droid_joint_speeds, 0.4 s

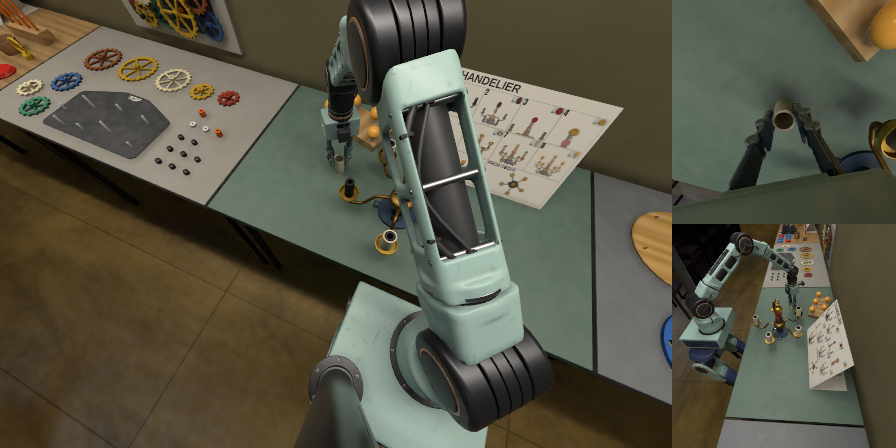R joints -46 51 -9 82 10 48 -5, 471 375 50, -1 0 -100, 63 -78 -1, 33. Torso joints 368. Base. Camera -24 161 682, 40 18 -90, 42 -91 0

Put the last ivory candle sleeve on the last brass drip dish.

[-0.01, -0.18, -0.01, 0.04, -0.04, 0.14, 0.00, 0.80, 0.000, 0.000, 0.000, 0.000]
